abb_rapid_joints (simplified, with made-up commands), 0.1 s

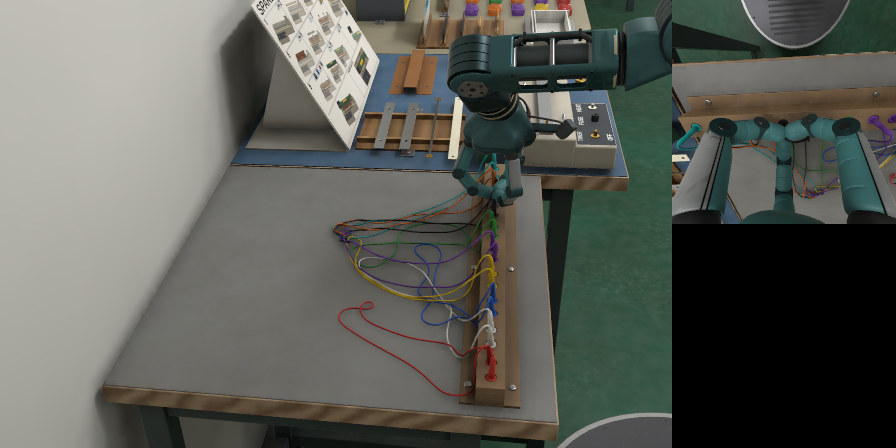R joints 3 4 81 -35 -104 -63, 360 -77 42, 1 0 -100, 55 83 1, 1, tips 0 -7 135, 9 5 135, -9 5 135. Torso joints 833. Base. Camera 389 979 677, 17 -82 -54, -99 -16 -6
MoveAbsJ [3.4,4.4,80.7,-35.0,-104.5,-62.9], v10, fine, tool0;
g_MoveTo 1.1;
Set_thumb [0.0,-6.6,135.0];
Set_index [8.6,5.0,135.4];
Set_middle [-8.6,5.0,135.4];
Set_torso [833.2];
Set_base [0.0,0.0,0.0];

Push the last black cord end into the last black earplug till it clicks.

MoveAbsJ [3.4,4.4,80.6,-34.9,-104.6,-63.0], v20, fine, tool0;
g_MoveTo 6.1;
Set_thumb [0.0,-15.6,135.9];
Set_index [12.1,7.0,134.4];
Set_middle [-12.1,7.0,134.4];
